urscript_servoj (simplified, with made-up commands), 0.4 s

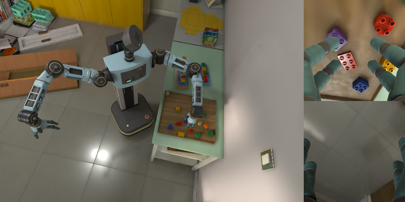R joints 32 131 -58 84 -54 79 50, 216 -671 228, 0 0 -100, 0 100 0, 112, tips 19 -66 131, 19 66 131, -19 66 131, -19 -66 131. L joints 90 42 -100 75 -86 80 5, 556 252 73, -2 -3 -100, 89 -46 -1, 40, tips 18 28 131, 19 -28 131, -19 -28 131, -19 28 131. Torso joints 641. Base. Camera 844 -306 1358, -40 27 -88, 47 88 5
right: servoj([0.5631, 2.2781, -1.0061, 1.4620, -0.9460, 1.3735, 0.8756])
right: rq_move(0)
right: set_thumb([0.019, -0.066, 0.131])
right: set_index([0.019, 0.066, 0.131])
right: set_middle([-0.019, 0.066, 0.131])
right: set_ring([-0.019, -0.066, 0.131])
left: servoj([1.5638, 0.7349, -1.7372, 1.3156, -1.4954, 1.4047, 0.0895])
left: rq_move(164)
left: set_thumb([0.018, 0.028, 0.131])
left: set_index([0.019, -0.028, 0.131])
left: set_middle([-0.019, -0.028, 0.131])
left: set_ring([-0.019, 0.028, 0.131])
set_torso([0.641])
set_base([0.000, 0.000, 0.0000])

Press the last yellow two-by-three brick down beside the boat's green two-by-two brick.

right: servoj([0.5652, 2.2800, -1.0076, 1.4636, -0.9448, 1.3741, 0.8748])
left: servoj([1.5302, 0.3952, -1.7146, 0.9262, -1.4974, 1.4193, -0.1700])
left: set_thumb([0.018, 0.028, 0.130])
left: set_index([0.019, -0.027, 0.131])
set_base([0.000, 0.000, 0.0001])
